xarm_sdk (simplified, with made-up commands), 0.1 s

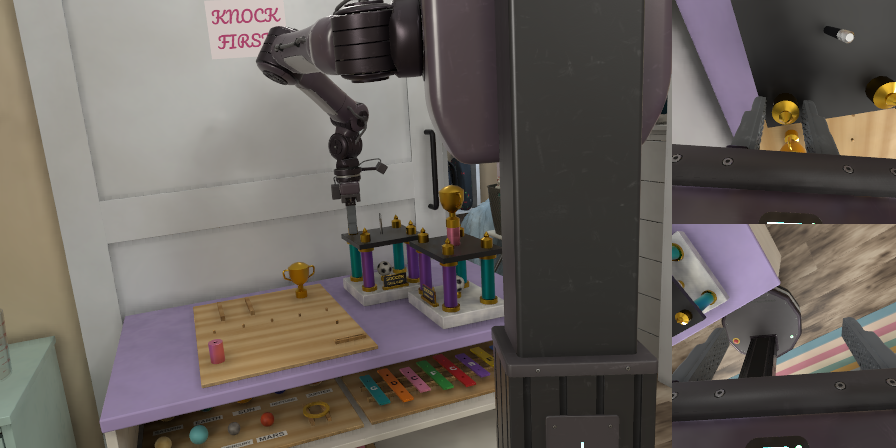R 407 -177 335, 0 0 -100, 0 -100 0, 110. L 571 326 170, 0 0 -100, -99 -15 0, 34. Base. Camera -740 181 459, 97 14 -21, 12 -99 -9
right.set_servo_cartesian([406.7, -176.6, 335.5, 180.0, 0.1, 0.0])
right.set_gripper_position(850)
left.set_servo_cartesian([570.6, 325.9, 170.5, -179.9, 0.1, -81.6])
left.set_gripper_position(262)
base.move(0.0, 0.0, 0.0)

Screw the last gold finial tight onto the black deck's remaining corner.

right.set_servo_cartesian([406.9, -176.8, 335.3, 180.0, 0.2, 0.0])
left.set_servo_cartesian([569.0, 325.7, 170.1, -180.0, 0.1, -82.2])
left.set_gripper_position(301)
